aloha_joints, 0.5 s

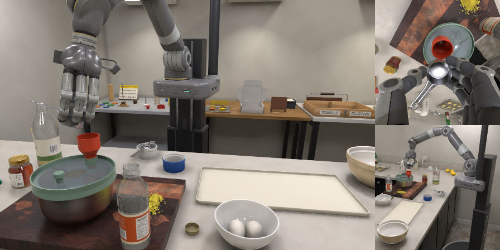R joints 3 38 8 77 -30 60 -56, 769 -4 284, 24 -9 -97, 63 77 8, 52, tips 0 -35 175, 30 26 177, 0 40 179, -30 29 178. Torso joints 931. Base. Camera 1283 506 445, -90 -33 -28, -35 94 0
[0.056, 0.671, 0.142, 1.352, -0.529, 1.046, -0.974, 0.34, 0.000, -0.035, 0.175, 0.030, 0.026, 0.177, 0.000, 0.040, 0.179, -0.030, 0.029, 0.178, 0.931, 0.000, 0.000, 0.000]

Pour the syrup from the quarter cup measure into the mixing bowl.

[0.243, 0.791, 0.323, 1.166, -0.574, 1.334, -1.817, 0.24, 0.000, -0.021, 0.172, 0.030, 0.025, 0.177, 0.000, 0.024, 0.176, -0.030, 0.025, 0.177, 0.931, 0.000, 0.000, 0.000]
